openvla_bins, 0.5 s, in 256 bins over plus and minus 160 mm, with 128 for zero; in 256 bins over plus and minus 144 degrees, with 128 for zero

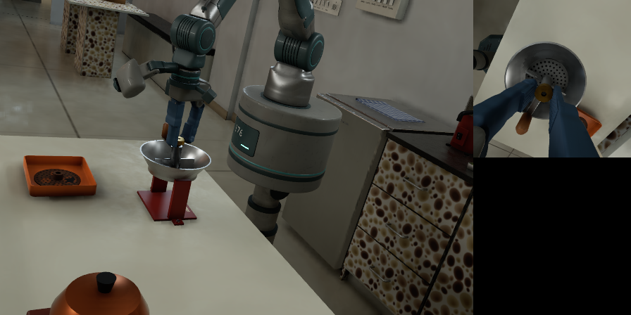R -147 -41 1147, -21 91 35, -71 10 -70, 28. Camera 580, 22 -91 -35

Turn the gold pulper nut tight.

126 125 135 119 164 142 0
